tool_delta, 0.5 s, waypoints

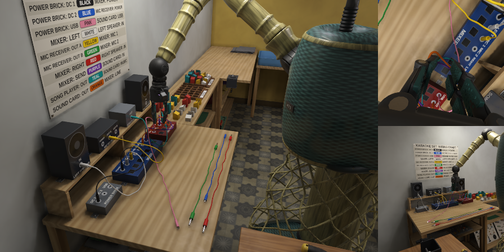R -125 568 1157, 0 99 -12, -100 -1 -4, 32. Base. Camera 762, 1 46 89, 100 -2 0

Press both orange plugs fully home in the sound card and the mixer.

R466498516482477500501 B500500500
